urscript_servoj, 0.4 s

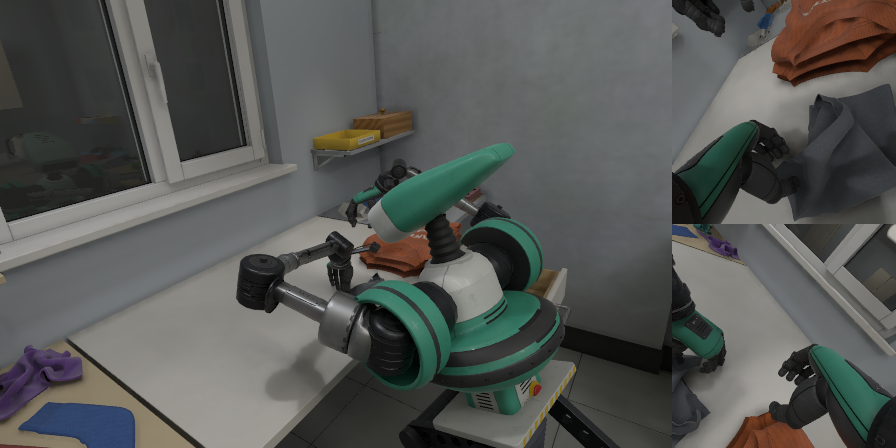R joints 97 61 -45 104 86 -78 6, 599 -228 959, 11 7 -99, 83 55 13, 39, tips 15 20 124, 21 74 126, 4 75 125, -12 75 122, -27 77 109. L joints 126 22 -103 104 75 -55 49, 540 -78 795, -2 3 -100, -76 64 4, 35, tips 15 -22 125, 21 -72 125, 4 -72 125, -13 -73 122, -28 -74 110. Torso joints 87. Base. Camera -306 691 1442, 70 -62 -35, -69 -72 -9
servoj([1.6881, 1.0681, -0.7926, 1.8089, 1.5062, -1.3698, 0.0971]) # right
rq_move(151) # right
set_thumb([0.015, 0.020, 0.124]) # right
set_index([0.021, 0.074, 0.126]) # right
set_middle([0.004, 0.075, 0.125]) # right
set_ring([-0.012, 0.075, 0.122]) # right
set_little([-0.027, 0.077, 0.109]) # right
servoj([2.2016, 0.3902, -1.8014, 1.8158, 1.3177, -0.9559, 0.8606]) # left
rq_move(162) # left
set_thumb([0.015, -0.022, 0.125]) # left
set_index([0.021, -0.072, 0.125]) # left
set_middle([0.004, -0.072, 0.125]) # left
set_ring([-0.013, -0.073, 0.122]) # left
set_little([-0.028, -0.074, 0.110]) # left
set_torso([0.087])
set_base([0.000, 0.000, 0.0000])

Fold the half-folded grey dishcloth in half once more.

servoj([1.6889, 1.0675, -0.7924, 1.8075, 1.5066, -1.3704, 0.0962]) # right
set_middle([0.004, 0.074, 0.125]) # right
set_little([-0.027, 0.076, 0.109]) # right
servoj([2.1958, 0.3887, -1.8043, 1.8277, 1.2955, -0.9474, 0.8779]) # left
rq_move(160) # left
set_index([0.021, -0.073, 0.125]) # left
set_little([-0.028, -0.075, 0.110]) # left
set_base([0.000, 0.000, -0.0003])
